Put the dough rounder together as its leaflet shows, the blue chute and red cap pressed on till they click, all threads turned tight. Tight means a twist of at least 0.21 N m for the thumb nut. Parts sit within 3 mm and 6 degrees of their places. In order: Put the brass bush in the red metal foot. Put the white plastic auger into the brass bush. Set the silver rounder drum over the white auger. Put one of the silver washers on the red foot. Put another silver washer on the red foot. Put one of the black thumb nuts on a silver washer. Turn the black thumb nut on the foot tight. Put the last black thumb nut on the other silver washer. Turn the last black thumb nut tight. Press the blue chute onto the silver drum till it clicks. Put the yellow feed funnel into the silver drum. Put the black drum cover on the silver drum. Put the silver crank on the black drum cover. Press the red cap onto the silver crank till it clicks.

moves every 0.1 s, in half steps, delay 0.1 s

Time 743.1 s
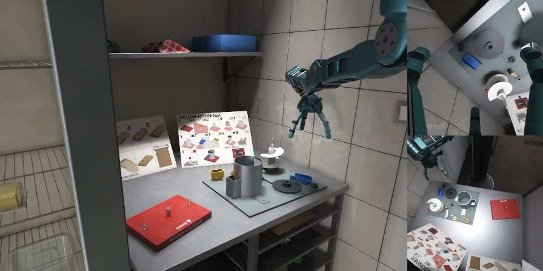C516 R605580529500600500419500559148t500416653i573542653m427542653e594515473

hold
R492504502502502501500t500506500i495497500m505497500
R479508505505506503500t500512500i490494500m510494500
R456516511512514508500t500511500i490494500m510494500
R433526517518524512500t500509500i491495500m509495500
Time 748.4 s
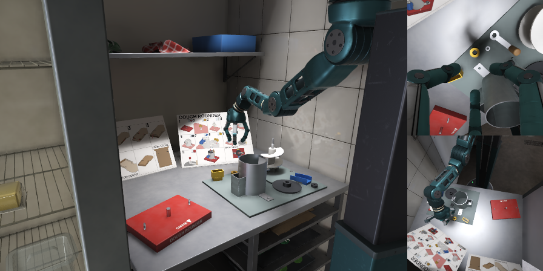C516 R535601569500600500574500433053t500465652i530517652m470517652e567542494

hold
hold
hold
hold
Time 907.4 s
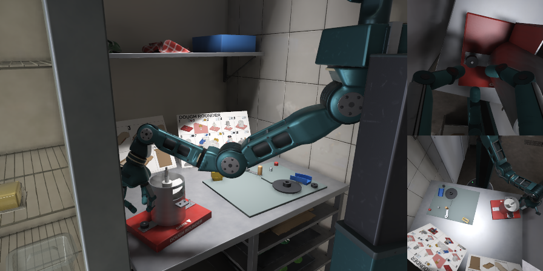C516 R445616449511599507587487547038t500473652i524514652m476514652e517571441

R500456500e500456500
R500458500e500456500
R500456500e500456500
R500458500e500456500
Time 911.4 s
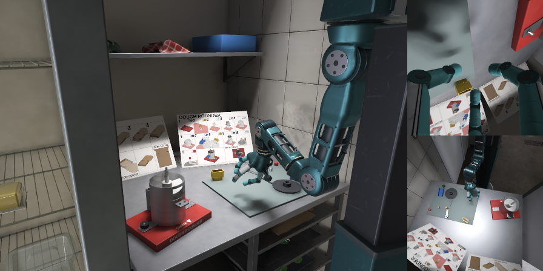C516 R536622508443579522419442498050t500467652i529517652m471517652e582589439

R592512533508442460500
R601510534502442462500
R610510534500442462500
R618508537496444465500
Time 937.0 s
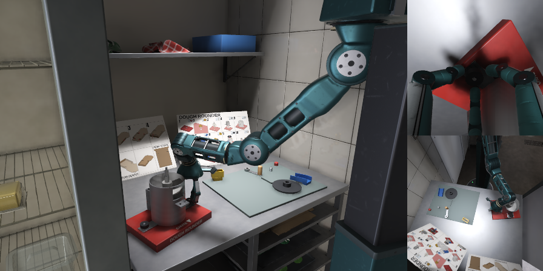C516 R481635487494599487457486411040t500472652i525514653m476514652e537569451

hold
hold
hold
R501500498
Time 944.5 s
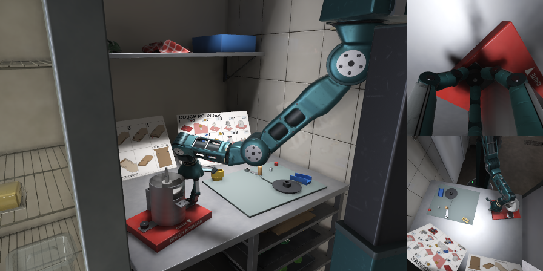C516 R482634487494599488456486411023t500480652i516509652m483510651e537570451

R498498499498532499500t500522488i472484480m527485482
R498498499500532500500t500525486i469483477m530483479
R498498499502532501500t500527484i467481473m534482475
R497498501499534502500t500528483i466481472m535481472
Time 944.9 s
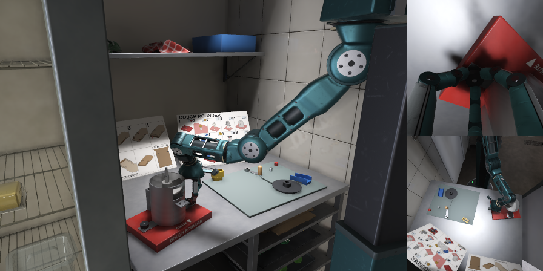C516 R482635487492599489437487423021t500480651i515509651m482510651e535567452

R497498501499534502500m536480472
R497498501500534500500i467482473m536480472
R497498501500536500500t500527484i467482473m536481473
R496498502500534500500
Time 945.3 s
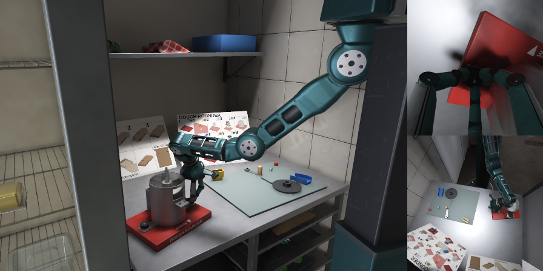C516 R482635487490599492421487440021t500481651i514508651m482511652e533565453

R498498503499522502500i467482473m536481472
Ri467482473m536481472
Ri467483473m536481472
R496498502500504500500i467483473m536481472
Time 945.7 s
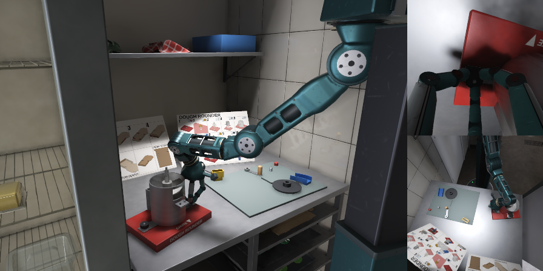C516 R482635487488599492415486449021t500481651i514508651m481511652e532565454

Ri467483474m536481472
Ri467483474m537481472
R500500500500500500500i467483474m537481472
Ri467483474m537481472
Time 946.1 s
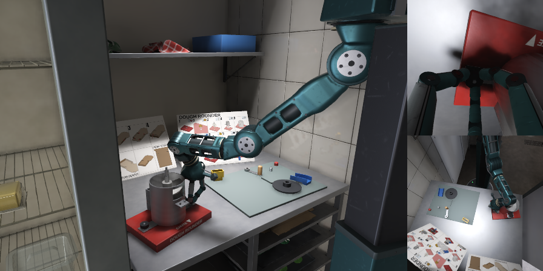C516 R482635487489599493415486449021t500482651i514508651m481511652e532565454

Ri467484474m537481472
Ri467484474m537481471
Rt500523487i471486479m533483477
Rt500510496i487494493m515492493
Rt500499500i500500501m500500501
Rt500499500i501500500m499500500
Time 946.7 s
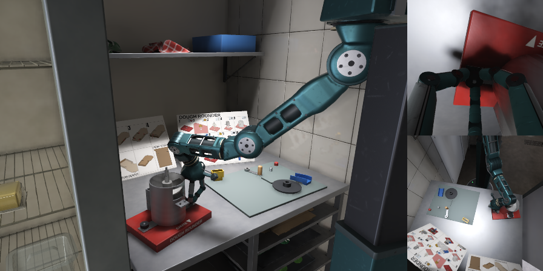C516 R482635487489599493416486448023t500480651i515509652m480511652e533565454

Rt500499500i501501500m499500500
Rt500498500i501501499m499500499
Rt500497499i503501499m498501499
Rt500497499m498501499
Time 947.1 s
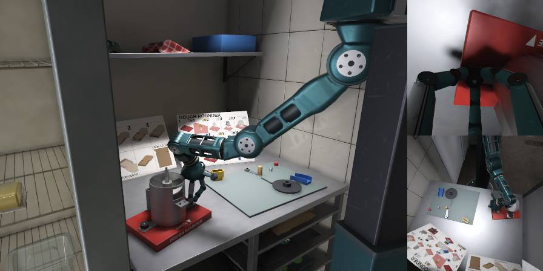C516 R482635487489599493415486449028t500478651i517510651m478512652e532565454

Rt500499500
R500500500t500499501i504502501
Rt500498502i504503501m499500501
Rt500497501i504502501
Rt500498501
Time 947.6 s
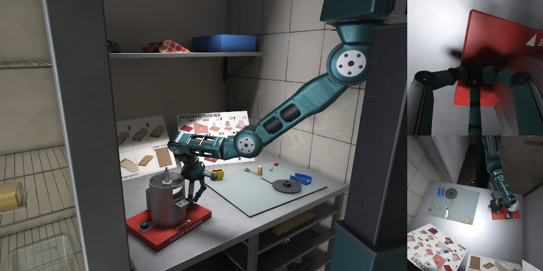C516 R482635487489599493415486449033t500475651i521512652m477513652e532564454

hold
Rt500499500
R500498500t500498500i502501500m499501500
R500482500500502500500t500492500i507504500m494504500
R501460503500504500500t500487500i512507500m489506500
R517464518498502499500t500488500i511506500m489506500
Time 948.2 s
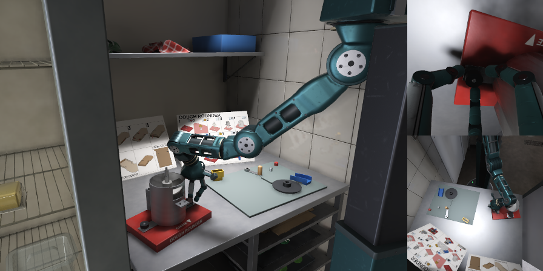C516 R482632487488599493415486450046t500468652i527515652m473516653e533565454

R544482536498500496500
R576500556497502493500
R599510572495504492500
R613514576497508493500
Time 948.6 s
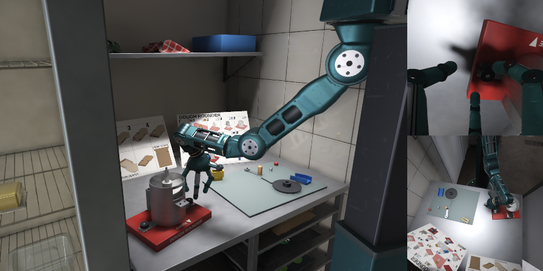C516 R493629496491599491413488451066t500459652i535520652m464521653e541569458

R616512575500514493500
R617508569500518493500
R619506566501520494500
R623504563501522494500
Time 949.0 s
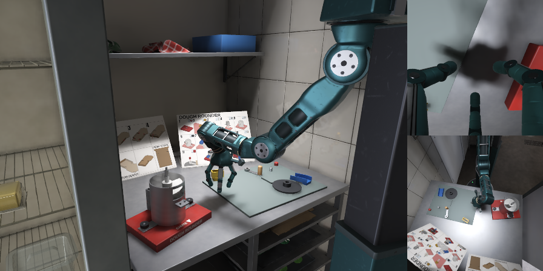C516 R519631511495599490408491461066t500458652i536521652m464521653e553574464

R624502561500522496500
R623498559502520497500
R627496554503520495500
R627494549503516495500
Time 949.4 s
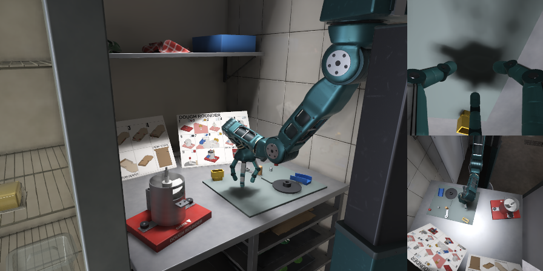C516 R546631525496600492403494476066t500458652i536521652m464521653e565576469

R628492547502514497500
R630492544504510498500
R629490541504508498500
R631490538504504498500
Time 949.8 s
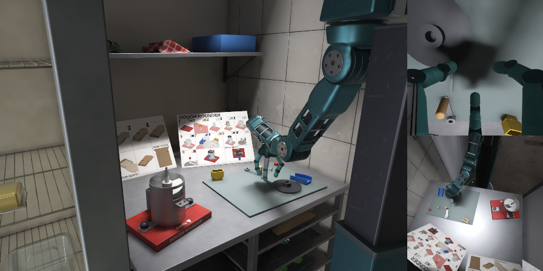C516 R573630535497600494401496485066t500458652i536521652m464521653e577576473

R630488537505502496500
R627486533508500495500
R620486531509496496500
R590496522
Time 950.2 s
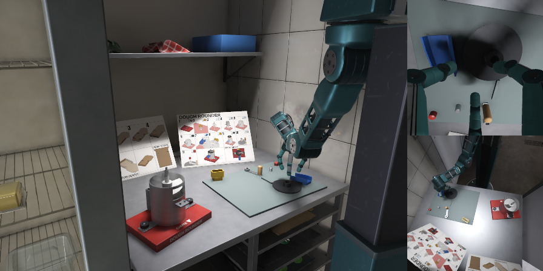C516 R601627542498600497401498486066t500458652i536521652m464521653e588575476

R554508512504498498500
R522508506
R505504503
hold
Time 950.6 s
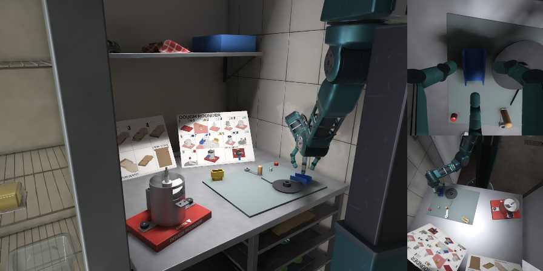C516 R612628545499600500401499484066t500458652i536521652m464521653e591575477

hold
R499522497
R502544497
R501550498501498498500
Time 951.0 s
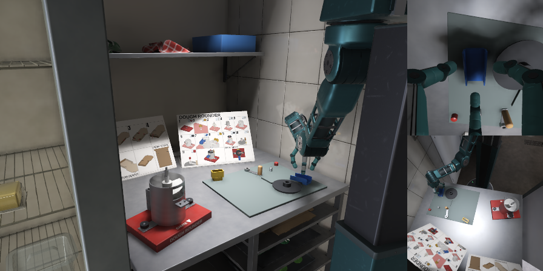C516 R612631545500600500401499484066t500458652i536521652m464521653e591575476

R500542500
R497528501500500500500
R499514502
R500506500
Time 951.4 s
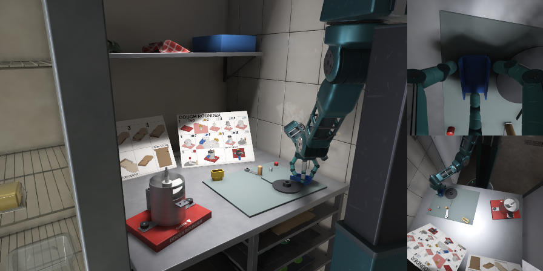C516 R612639545500600500401500484066t500458652i536521652m464521653e591575477

hold
hold
hold
Rt500505500i496498500m505497500
Rt500511500i491495500m510494500
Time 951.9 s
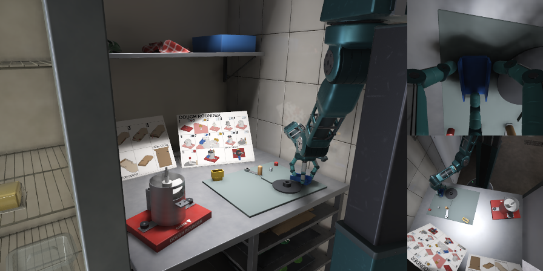C516 R612639545500600500401500484066t500459652i536521652m464521653e591575476

Rt500512500i490494500m511494500
Rt500504500i497498500m503498500
Rt500510496i486492494m513492494
Rt500522490i471483485m526485485
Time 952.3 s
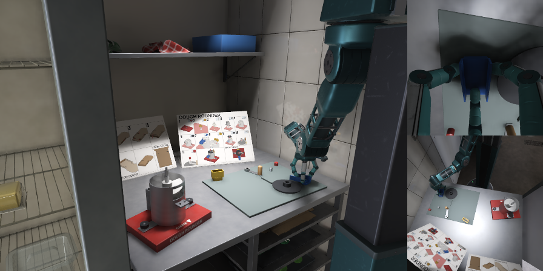C516 R612639545500600500401500484049t500467653i530517653m474515652e591575476

Rt500531484i462478476m533481477
Rt500530486i463479478m522487485
Rt500532485i461477476m510494495
Rm499500505
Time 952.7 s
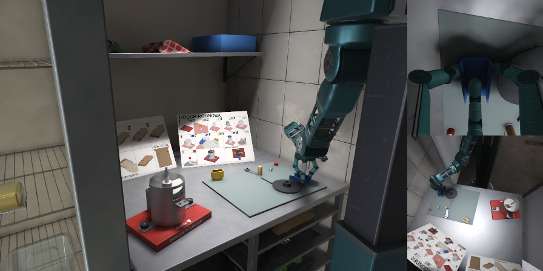C516 R612639545500600500401500484030t500469651i529517651m505497633e591575476

hold
Rt500530486i462478477m498501503
Rt500529487i463479479m499501501
R493488500500502500500t500527488i465480481m498501501
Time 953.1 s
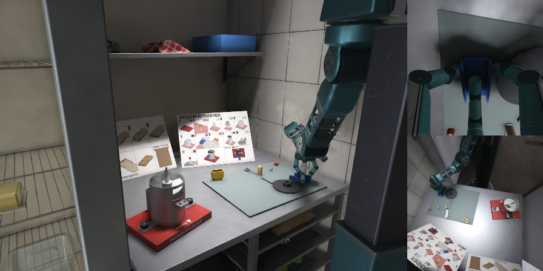C516 R612639545500600500401500484029t500469651i529517651m504498638e591575476

R482470499t500526489
R455454496501508503500i466481482m498501501
R417446494501516505500i466481482
R386452491508526510500
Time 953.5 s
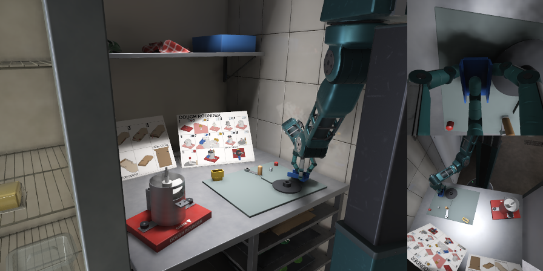C516 R605632544499600501401499489027t500469651i529517652m502499639e587575476

R372464490517538518500
R373482486524548526500t500527489i465481481
R383498485529556534500
R395510483530564539500
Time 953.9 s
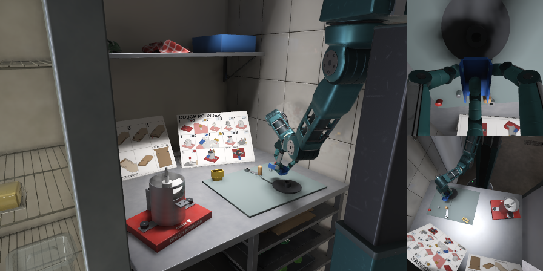C516 R578626542487598517403484517027t500469652i529517652m501499639e579578470

R411516481526566542500
R422516478521566543500t500526489i466482482
R430514476513568543500t500525489i467482483m499501501
R440510475506570541500i467482483m498501501
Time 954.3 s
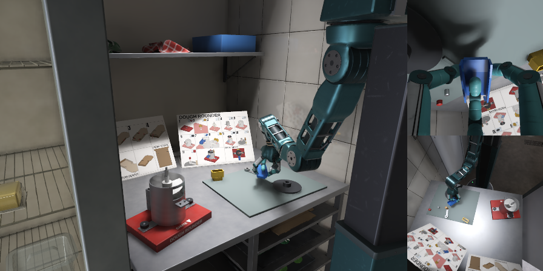C516 R559628539475586544430452553027t500469652i529517652m501499639e578584459

R445508471499570539500t500524490i467483484
R448506466492570537500i467483484
R451502461485570536500t500525490i467482483
R452500456479568531500i467482483
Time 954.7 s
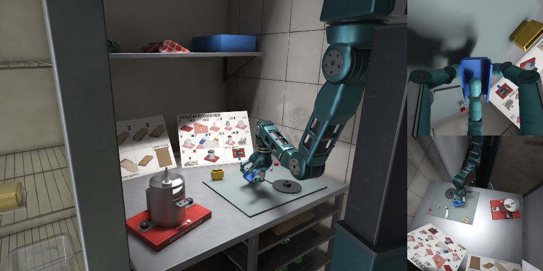C516 R547629532479581555481441579027t500469652i529517652m499500640e578586453

R454498453473566528500i467483483
R453494446469564523500i467483483
R450490439465564519500t500524490i467483484
R448486431461560514500i468483484
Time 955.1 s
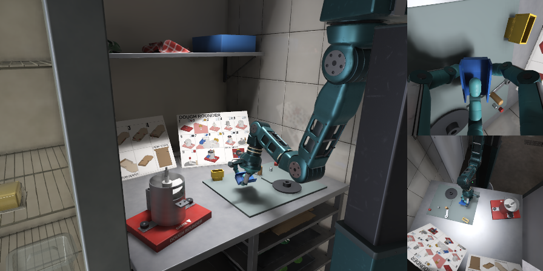C516 R537629521489588546532459585027t500469652i529517652m499500640e576586451

R445480422459554510500i468484484
R439474411459548506500i468484484
R434468404461542499500i468484484
R430464396465536495500i468484484
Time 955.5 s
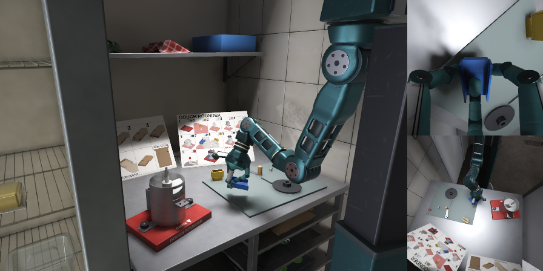C516 R524624503497598522565485574027t500469652i529517652m499500640e571585451

R427462393474530493500i468484484
R427462393481526493500i468484484
R426460394488524493500i468484484
R423458395493526496500i468484484
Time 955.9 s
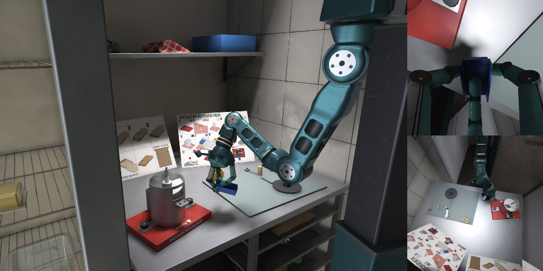C516 R509616479505600504579493560027t500469652i529517652m499500640e564585447

R421458396497528501500i468484484
R419462402499530506500i468484484
R417464410497534510500i468484484
R430476430497532510500i468484484
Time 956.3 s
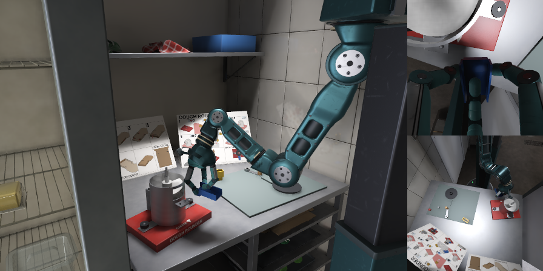C516 R491607457505600502590495542027t500469652i529517652m499500640e555583440

R456500457498522508500i468484484
R478510482499512506500i468484484
R495508497i468484484
Ri468484484
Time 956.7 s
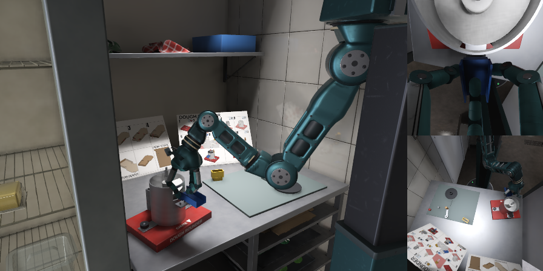C516 R483607449500600500596500529027t500469652i529517652m499500640e554583438

R502500501i468484484
Ri468485484
R498504503i468485484
R494512510502502501500i468485484
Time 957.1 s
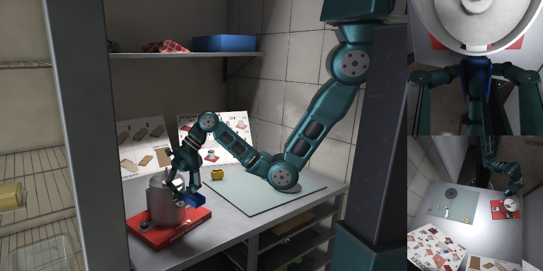C516 R483607449500600500596500529027t500469652i529517652m499500640e554583438

R493516512i467485484
R494514510i467485484
R494510506i467485484
R496508502i467485484
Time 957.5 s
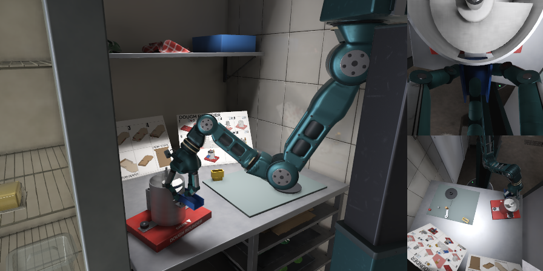C516 R481610451499600500596500528027t500469652i529517652m499500640e554583438

R500506500i467485484
R501506498i467485484
R500504500i467485484
R500506500i467485484m499501501
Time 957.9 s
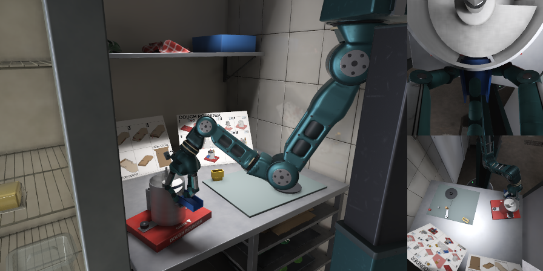C516 R481611451499600500596501528027t500469652i529517652m499500640e554583438

R502506501i467485484
R500506500i467485484
R500504500i467485484
Ri467485484
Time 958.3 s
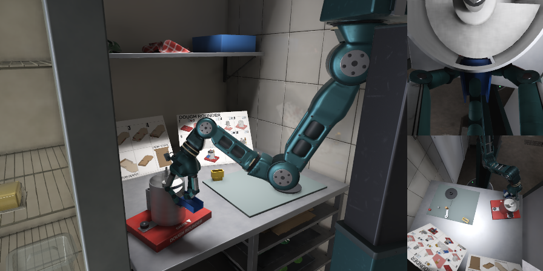C516 R481613451499600500596501528027t500469652i529517652m499501641e555583438

Ri467485484
Ri467485483m501500499
Ri467485483
R500502500i467485483
R500508500i466485483
R500512500i466485483
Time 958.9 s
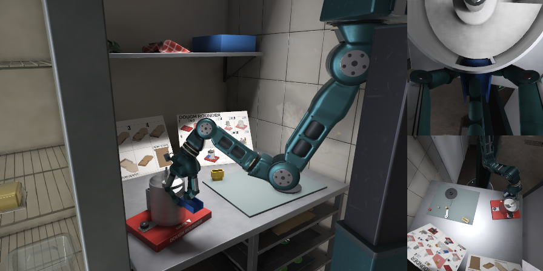C516 R481613451499600500596501528027t500469652i529517652m499501640e555583438

R500518500t500525490i465485483m501499500
R500522500i465485482
R500528500i465485483
R500532500
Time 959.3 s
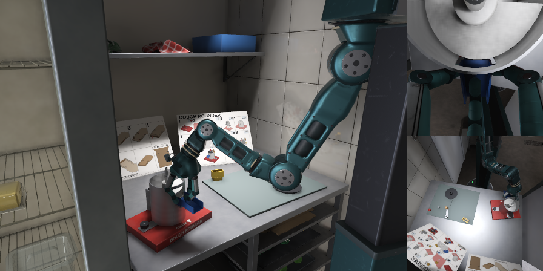C516 R481613451498600501596502528026t500469652i529517651m500500640e556584437

R500534500t500525489i468482484
R499534502
R499536502
R499536502t500527488i465480482m502499498
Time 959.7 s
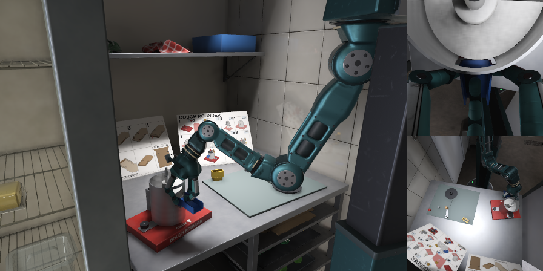C516 R481614451496600502596503528026t500470651i529517651m500500640e556584437

Rt500530486i462478479m505497495
Rt500531485i461477477m506496494
Ri460477477m504497497
Rt500531485m501499500
